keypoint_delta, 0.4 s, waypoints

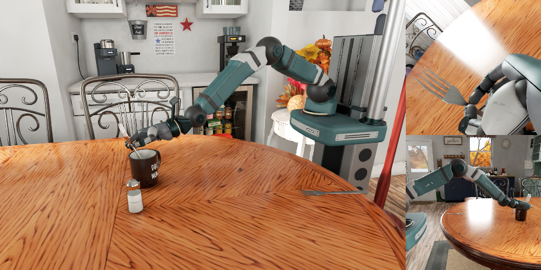R -216 276 694, -43 18 -89, -84 29 46, 0, tips 18 36 106, 19 53 107, 6 44 65. Camera 395, -1 33 95, 100 2 0

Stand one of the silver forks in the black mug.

R501502500503499498495502503t500503498i500498499m500500500
